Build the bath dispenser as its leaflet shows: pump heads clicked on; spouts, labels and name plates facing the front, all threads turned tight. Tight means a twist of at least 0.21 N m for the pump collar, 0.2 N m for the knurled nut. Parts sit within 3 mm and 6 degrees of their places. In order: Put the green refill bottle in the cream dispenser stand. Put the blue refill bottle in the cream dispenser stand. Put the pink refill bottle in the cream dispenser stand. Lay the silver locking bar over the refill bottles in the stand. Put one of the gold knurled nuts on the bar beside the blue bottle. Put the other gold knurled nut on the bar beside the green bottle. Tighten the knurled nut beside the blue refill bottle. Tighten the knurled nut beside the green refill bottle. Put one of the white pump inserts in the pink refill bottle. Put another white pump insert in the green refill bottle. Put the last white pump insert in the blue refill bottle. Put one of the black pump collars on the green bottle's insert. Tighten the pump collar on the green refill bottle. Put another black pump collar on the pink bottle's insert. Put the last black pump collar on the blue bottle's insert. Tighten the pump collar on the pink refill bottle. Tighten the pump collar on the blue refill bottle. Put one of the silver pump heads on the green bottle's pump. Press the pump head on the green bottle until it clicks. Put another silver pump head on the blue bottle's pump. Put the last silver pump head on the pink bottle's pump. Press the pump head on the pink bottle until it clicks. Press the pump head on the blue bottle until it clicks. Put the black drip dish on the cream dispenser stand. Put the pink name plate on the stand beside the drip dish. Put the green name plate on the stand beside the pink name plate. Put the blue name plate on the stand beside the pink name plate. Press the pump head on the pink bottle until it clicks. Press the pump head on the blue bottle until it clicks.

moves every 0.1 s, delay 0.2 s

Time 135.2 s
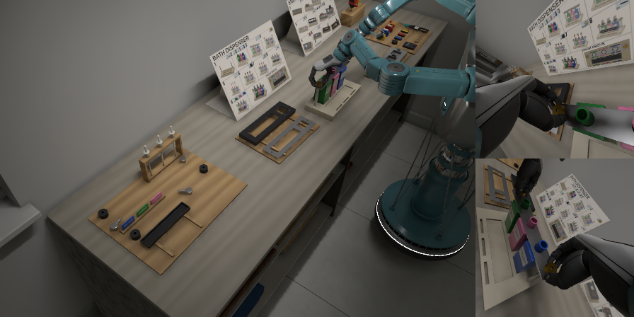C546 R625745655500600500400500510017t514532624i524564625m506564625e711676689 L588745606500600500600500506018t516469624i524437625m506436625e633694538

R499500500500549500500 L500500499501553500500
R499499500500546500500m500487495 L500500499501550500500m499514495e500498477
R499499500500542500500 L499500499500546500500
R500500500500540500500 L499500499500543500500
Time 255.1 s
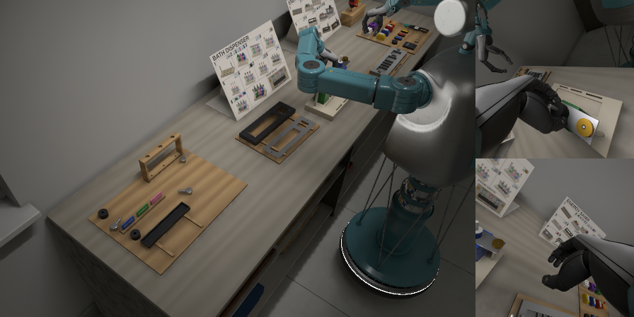C546 R653723674500600499436501576028t515525624i524568626m507568625e739670636 L595743616499600499413499450030t515476624i524430625m506431626e563693540

L501499500501459499500i499500500
L501499500500460500500
L501500500500459500500m501499499e500498500
L500500500500457500500
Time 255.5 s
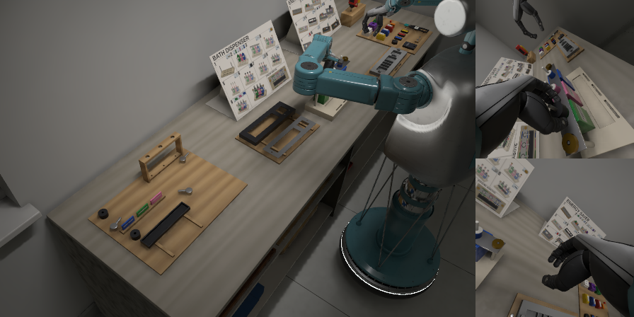C546 R653723674500600500436501576028t515525624i524568626m507568625e739670636 L596743616500600500461500408034t516477624i524429625m505429626e558687529

L500500501500452500500m501499500
L500499502501448500500
L500499502501445500500
L500500501500444500500e522501542
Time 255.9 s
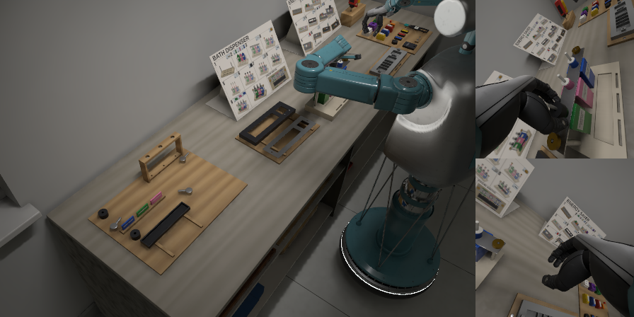C546 R653723673500600500436501576028t515525624i524568626m507568625e739670636 L596743616500600499526499403034t516478624i524429625m506428625e559687532

L500500501500444500500
L500500500500450501500
L501500499499471501500
L501500499499490500500
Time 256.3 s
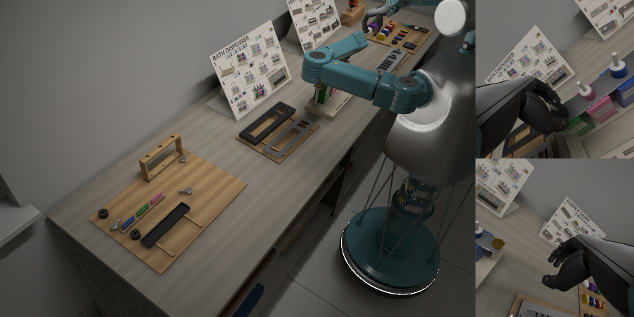C546 R653723674500600500436501576028t515525624i524568626m507568625e739670636 L596743617501600501587500451034t516478624i524429625m507428625e567689547

L500500500
hold
Lt499497500i500503500m500504500
L500501500500502500500t499496500i500504500m500505500
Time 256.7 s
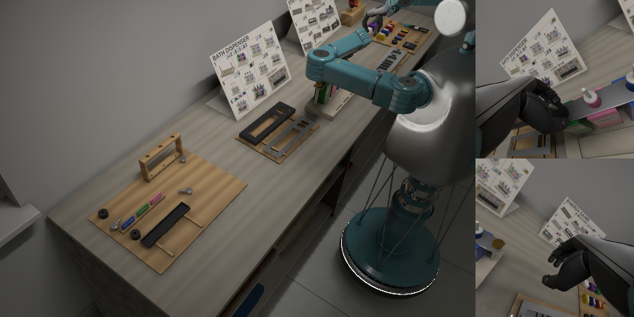C546 R653723673500600500436501576028t515525624i524568626m507568625e739670636 L596743616501600500594500467034t516478624i524429625m507428625e571690553

Lm500505500
L499500500500503500500t500497501i500504501m500505500
L500500500499509500500t500502500i500504500m500500499
L500500500500527500500t500499500i500502500m500502499e486493481
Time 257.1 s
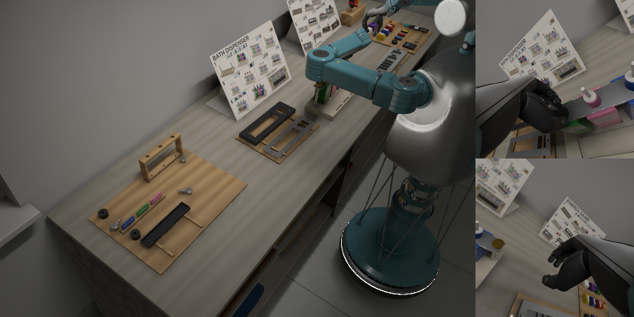C546 R653723673500600500436501576028t515525624i524568626m507568625e739670636 L596743616500600500594500465028t515475624i524432625m507432626e571690553

L500501500500543500500t501488497i499504498m500506498
L500500499500551500500t502476493i499509497m499511496
L500500499500552500500t502471490i498512496m499514495e478497460
L499500499500552499500i498513496
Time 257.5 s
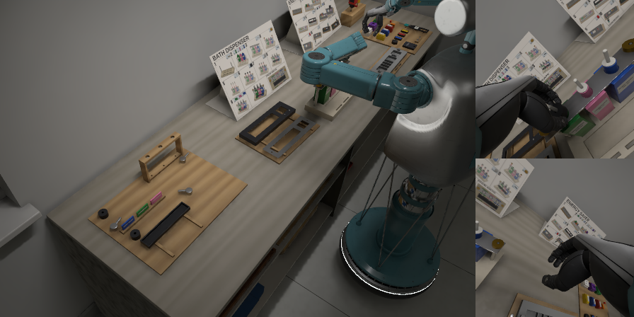C546 R653723673500600500436501576028t515525624i524568626m507568625e739670636 L596743616500600499569500427026t516475624i524434625m507433625e566688545

L499500499500551499500m500515495
L499500500500548499500t501474491e493493481
L500500500500544499500
L500500501501541499500
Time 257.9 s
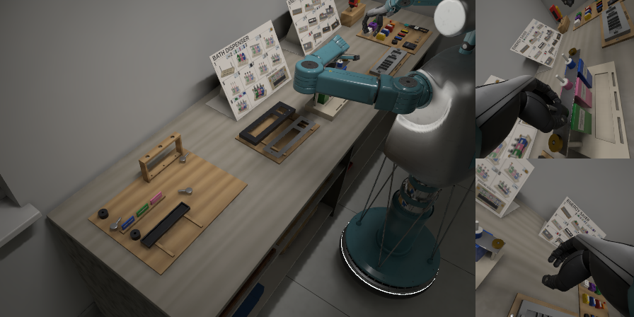C546 R653723673500600500436501576028t515525624i524568626m507568625e739670636 L596743616500600499500499400024t516473624i523434625m506433625e558687531

L499500501501540499500
L499500500500541500500
L499500500500545500500
L499500501500549500500t500473490i499513496m499514494
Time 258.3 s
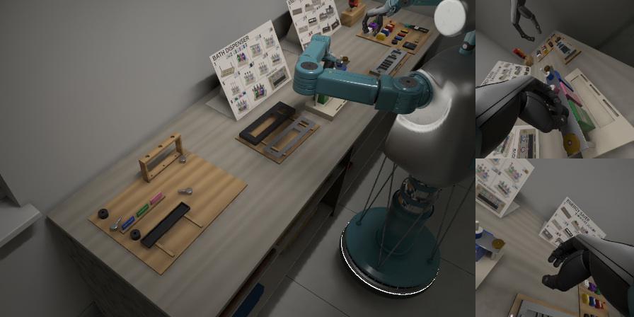C546 R653723673500600500436501576028t515525624i524568626m507568625e739670636 L596743616500600500444500417024t517473624i523434625m507433625e558687529

L500500501500551500500
L500500501500548500500
L500500501500531500500
hold
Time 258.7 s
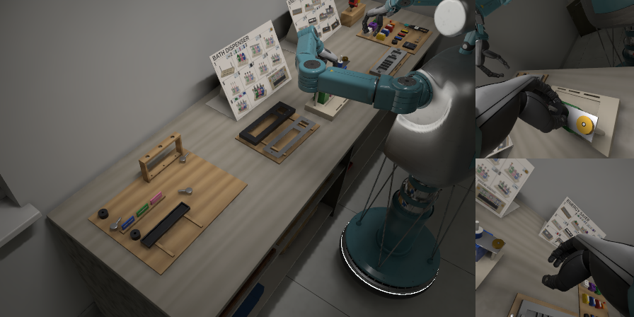C546 R653723673500600500436501576028t515525624i524568626m507568625e739670636 L596743616501600500404501474024t517473624i524434625m506433625e563693541

L500500499500503501500t499474491
Lt498477492i498511497m499513495
Lt498482495i498509498m500511496
Lt499486496i499506498m500508497
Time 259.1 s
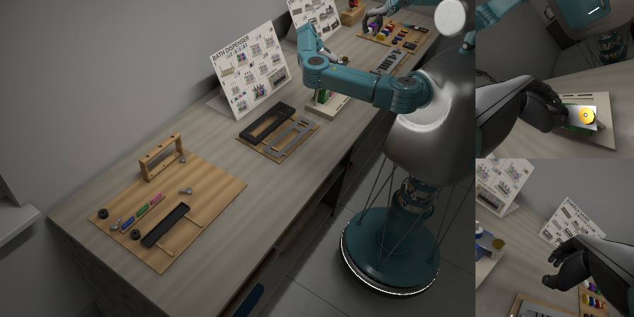C546 R653723673500600500436501576028t515525624i524568626m507568625e739670636 L596743616501600500400501493024t516473624i524434625m506433625e568694548

L500500500500499500500t500495499i500502499m500503499
L500500500500495500500t501500500i501500500m499500500
L500500500500485500500t501501500i500499500m500499500e491496487
L499500500499472500500t501501500i500498500m500498500
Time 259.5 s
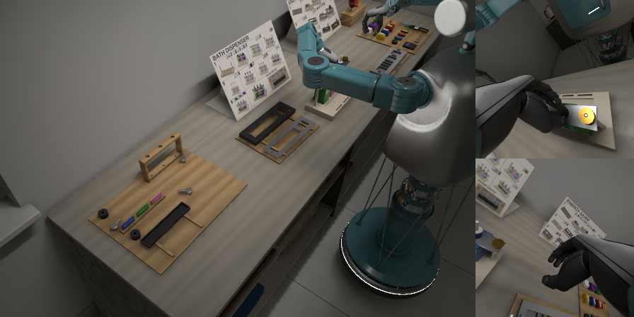C546 R653723674500600500436501576028t515525624i524568626m507568625e739670636 L596743616500600500400500491026t515474624i524434625m506432626e568694548

L499500500499459500500t501501500i500497500m500498500
L500500499500450500500t500503500i500496500m500497500
L500500499501451500500i500496500e485486468
L501500499501456500500i500498500
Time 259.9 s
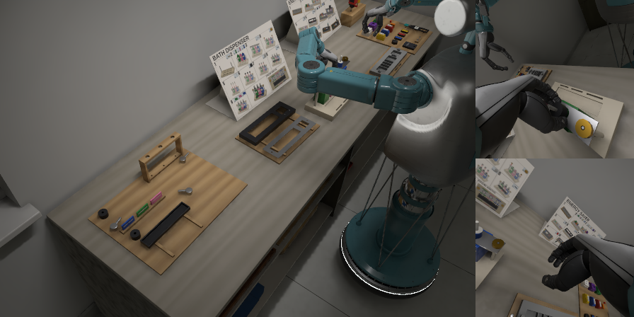C546 R653723674500600500436501576028t515525624i524568626m507568625e739670636 L595743617500600499415499447031t516476624i525431625m506430626e562692539

L501499500500459499500i500501500
L501500500500459499500i500501500
L501500500500460500500
L500499501500457500500
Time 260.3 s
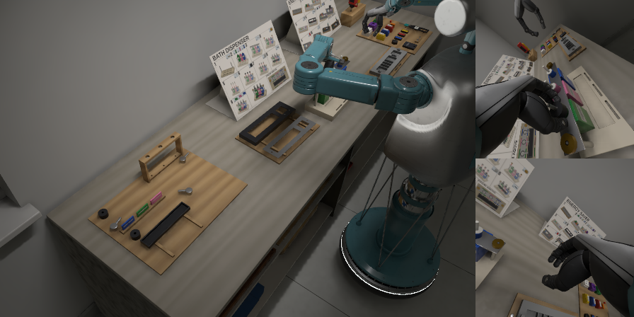C546 R653723674500600500436501576028t515525624i524568626m507568625e739670636 L596743616500600499464499407035t515478624i524429625m506428626e558687529

L500499501500451500500
L500500501501447500500
L500500501501445500500
L500500501500444500500
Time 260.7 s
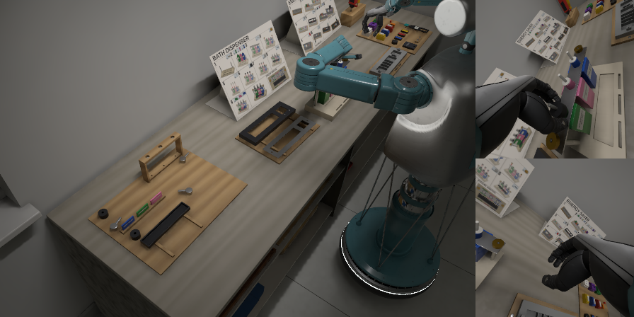C546 R653723673500600500436501576028t515525624i524568626m507568625e739670636 L596743616500600499530499404035t515478624i524429625m506428626e559686532

L501500501499444500500i499499500e528505545
L501500501499454501500
L501499500500475501500
L500500499
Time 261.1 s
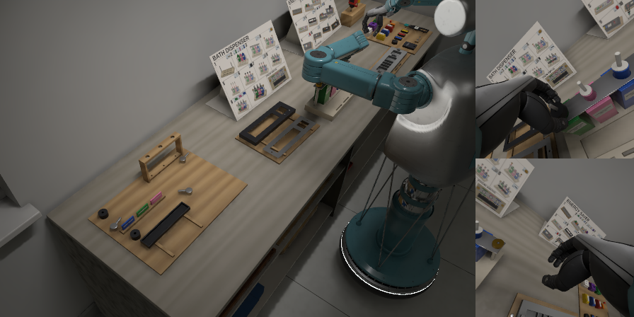C546 R653723674501600500436501577028t515525624i524568626m507568625e739670636 L596743617501600500589499454035t515478624i524429625m506428626e568688548

hold
hold
hold
L500501500499501500500t500498500i500502500m500503499
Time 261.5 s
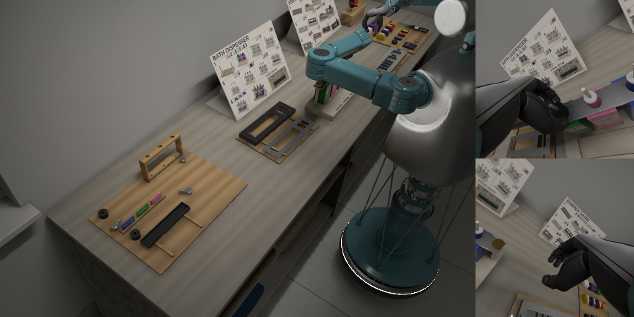C546 R653723673500600500436501576028t515525624i524568626m507568625e739670636 L596743616500600501594500467035t515478624i523428625m506428626e571689553

L500500500499502500500t500495500i500504500m500506499
L500500500500503500500i500504500
L500500500500506500500t500496500i500504500m500505500
L500500500500523500500t500501500i500504500m500499500
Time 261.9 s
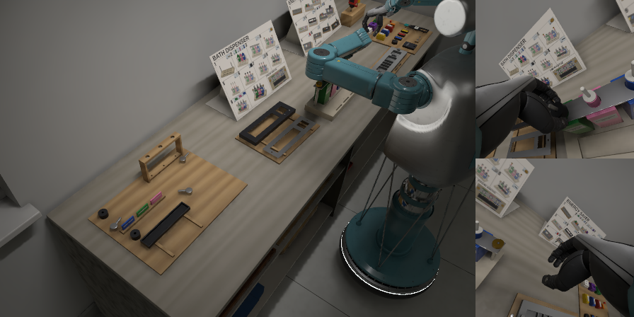C546 R653723673500600500436501576028t515525624i524568626m507568625e739670636 L596743616500600500594500465030t515476624i523431625m506431625e571689553

L500501500500541500500t500499500i501500500m500501500e478494469
L499501499500550499500t500488497i500504499m500505498
L500500499500552499500t501478494i499508498m500510497
L500500500501553499500t502471490i498513496m499513495e482497462
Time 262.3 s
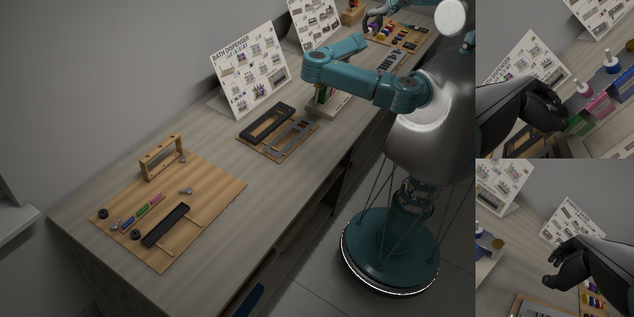C546 R653723674500600500436501576028t515525624i524568626m507568625e739670636 L596743616500600499572500430029t516476625i524432625m506432625e566688546

L500500500501552499500t501474491i498514496
L500500500500548500500t501474491i498515496m500514495e492492479
L500500500500544500500
L499499501501542500500
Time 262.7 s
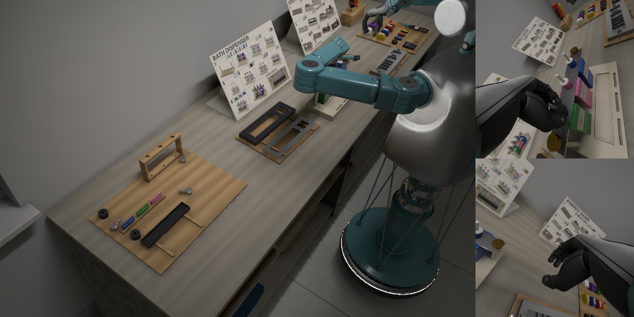C546 R653723673500600500436501576028t515525624i524568626m507568625e739670636 L596744616500600499504499400024t516472624i524433625m505433625e558687531

L499499501501541499500
L500499501500541500500e504518510
L501500500500545500500
L500500500500550500500
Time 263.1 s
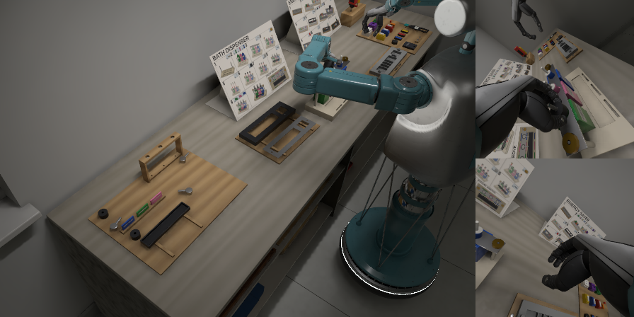C546 R653723673500600500436501576028t515525624i524568626m507568625e739670636 L595744616500600500446500416024t516472624i524433625m506434625e558687529

L500500500500552500500
L501500500500550500500
L501499500500533500500
L501499500500514500500
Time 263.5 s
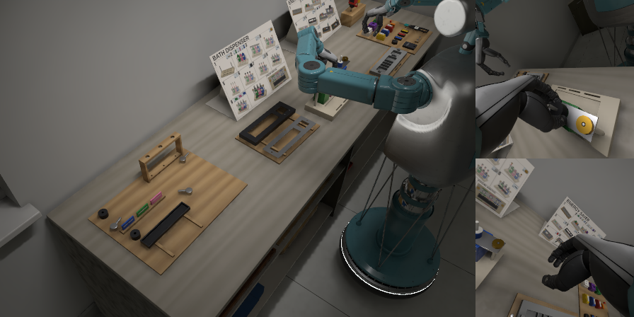C546 R653723674501600500436501576028t515525624i524568626m507568625e739670636 L595744616500600500404500472024t516473624i524434625m506434625e563694541

hold
hold
L500499500500498501500t502478493i498511497m499511496
L500499500500495500500t500491498i499504499m500504499
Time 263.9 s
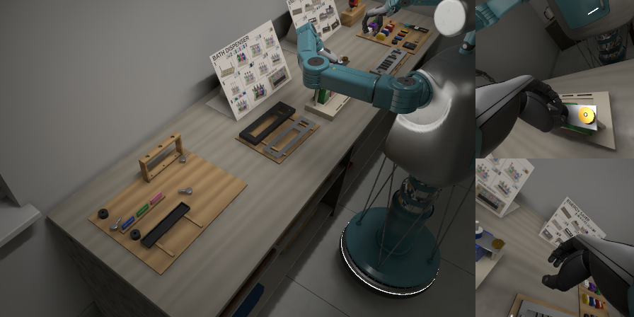C546 R653723673500600500436501576028t515525624i524568626m507568625e739670636 L596744617501600500400501493024t516473624i524434625m507434625e568695549

L500499500500485500500t500501500i500499500m500499500
L500500500500472500500t500501500i500499500
L499500499500459501500t501501500i500498500m500498500e480495465
L499500499500451500500t501502500i500498500m500498500
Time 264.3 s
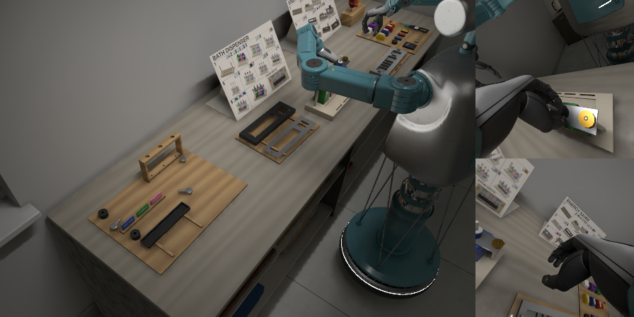C546 R653723674500600500436501576028t515525624i524568626m507568625e739670636 L596744617500600499403500477027t515474624i525432626m506432626e567695546

L500500499501451500500t501503500i500496500m500496500
L501500499501455500500t500503500
L501500500500458499500i500498500
L501500500500459499500
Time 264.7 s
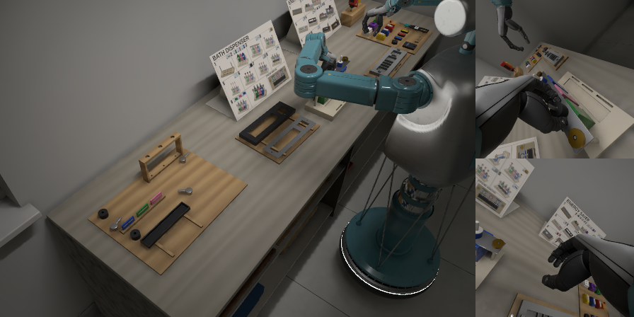C546 R653723673500600500436501576028t515525624i524568626m507568625e739670636 L595744616499600500439499421033t516477624i525429626m506429626e559692532

L501500500500459500500i499501500
L500499500500455500500m500501500
L500500501500450500500
L500500502501447500500
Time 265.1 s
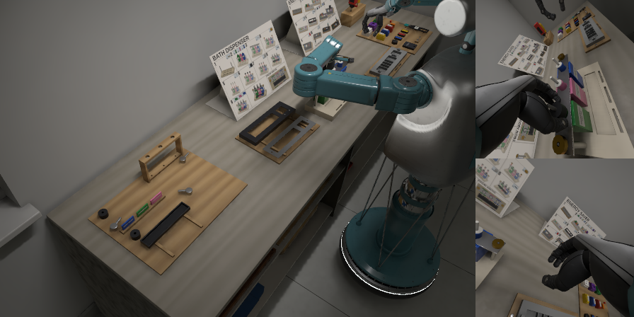C546 R653723673500600500436501576028t515525624i524568626m507568625e739670636 L596744616500600499494499400035t516478624i524428626m506428626e558689529

L500499502501445500500e518502538
L500500501500444500500
L500500500499444501500e528503544
L501500500499456501500e524500534
